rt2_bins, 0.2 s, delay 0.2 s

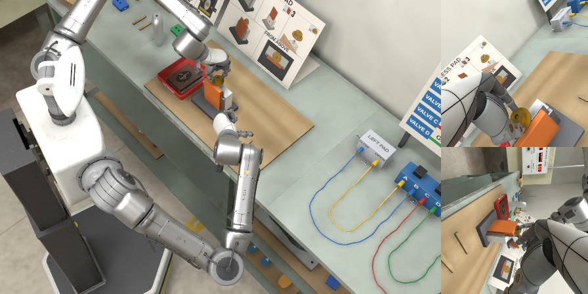R 556 -134 192, 77 19 -61, -19 98 6, 70, tips 9 -8 134, 17 109 135, 7 47 80, -11 44 71. L 613 84 168, 0 1 -100, -99 12 0, 13, tips 15 -29 134, 16 -69 136, 7 -48 68, -11 -47 60. Base. Camera -17 -951 1677, 28 44 -85, 86 -51 2

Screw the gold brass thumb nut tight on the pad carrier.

0 128 128 128 128 128 128 84 128 128 128 128 128 128 128 128 128 128 128 128 128 128 129 128 127 79 255 128 132 129 127 123 130 128 128 128 128 128 128 128 128 128
